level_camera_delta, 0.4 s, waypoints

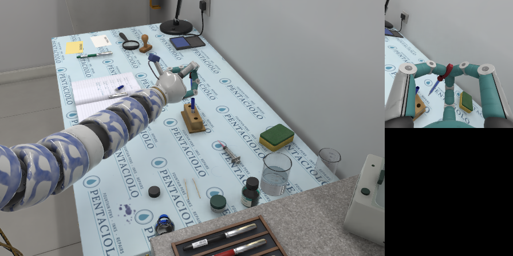R 8 495 899, 59 -3 81, 81 1 -59, 4, tips 0 -14 132, 8 5 131, -6 5 131. Camera 723, 0 62 79, 100 0 0

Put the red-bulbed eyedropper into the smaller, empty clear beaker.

R477483338507518496496t500506497i495496496m503495497
